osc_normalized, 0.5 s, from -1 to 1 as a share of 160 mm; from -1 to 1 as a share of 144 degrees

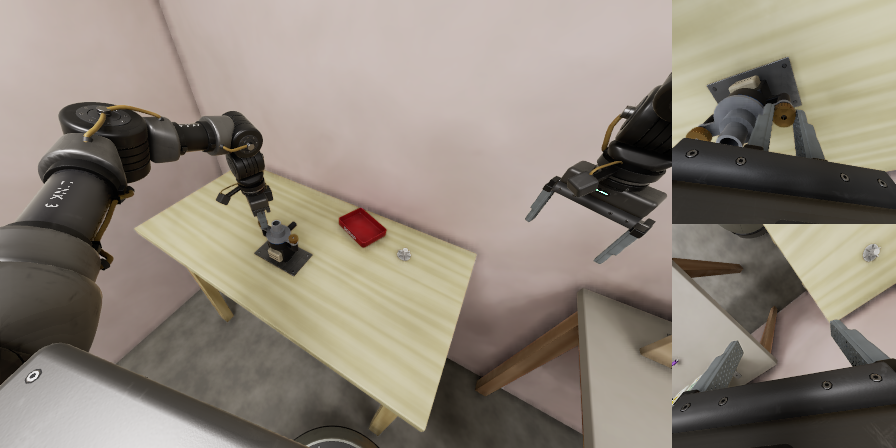R 558 -282 330, 0 0 -100, 64 77 0, 110. L 595 410 126, 0 0 -100, 71 70 0, 25. Base. Camera 127 24 673, 68 21 -71, 30 -95 0

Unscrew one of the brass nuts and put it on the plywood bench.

[0.000, 0.000, 0.000, 0.000, 0.000, 0.000, -1.00, -0.002, 0.000, 0.002, 0.000, 0.000, 0.444, 0.72, 0.000, 0.000, 0.000]
